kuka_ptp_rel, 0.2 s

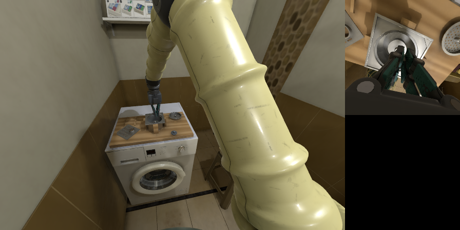R joints 144 -10 1 91 9 -53 2, 807 -112 141, 0 -1 -100, 0 -100 1, 6. Torso joints 546. Camera 135 -25 564, 80 -24 -55, -29 -96 0

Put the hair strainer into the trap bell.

PTP_REL {A1 -0.99, A2 2.57, A3 -1.82, A4 -2.47, A5 -1.49, A6 -1.61, A7 -1.84}
GRIP(18.7)
